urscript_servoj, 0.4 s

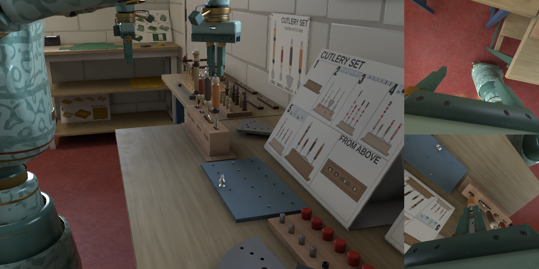R joints 111 29 -100 79 135 -106 28, 568 -170 219, 0 0 -100, -82 58 0, 11. L joints 92 73 -77 127 -128 118 -166, 387 318 190, 0 0 -100, 0 -100 0, 110. Torso joints 298. Base. Camera 295 -1134 402, 22 92 -33, 97 -24 -1
servoj([1.9364, 0.5095, -1.7460, 1.3816, 2.3544, -1.8571, 0.4867]) # right
rq_move(230) # right
servoj([1.5985, 1.2692, -1.3487, 2.2099, -2.2353, 2.0645, -2.8984]) # left
rq_move(0) # left
set_torso([0.298])
set_base([0.000, 0.000, 0.0000])

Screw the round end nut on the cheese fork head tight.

servoj([1.9017, 0.5176, -1.6862, 1.3922, 2.3320, -1.9009, 0.2635]) # right
rq_move(202) # right
set_base([0.000, 0.000, -0.0001])
